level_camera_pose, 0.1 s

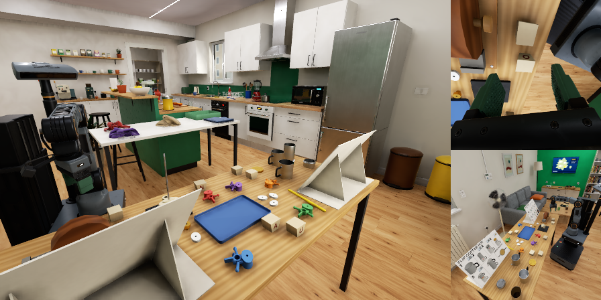R -471 314 604, -5 99 15, -87 -11 48, 66. Base. Camera 1286, 0 32 95, 100 0 0
R382578401495599515413489548066 B500500500

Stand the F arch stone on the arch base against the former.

R379580400494597525432478570066
